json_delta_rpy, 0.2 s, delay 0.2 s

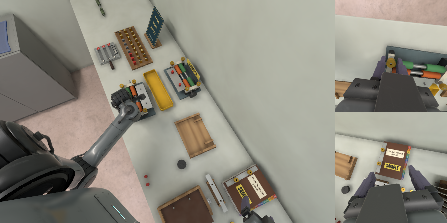R 331 -300 202, 57 0 -82, 0 -100 0, 94. L 299 382 78, 1 0 -100, 47 88 0, 32. Base. Head 42 69. Camera 202 37 902, 27 24 -93, 66 -75 0

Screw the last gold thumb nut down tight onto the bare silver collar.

{"left": {"rotation": {"roll": 0.0, "pitch": 0.0, "yaw": -18.1}, "grip": 0.00}}
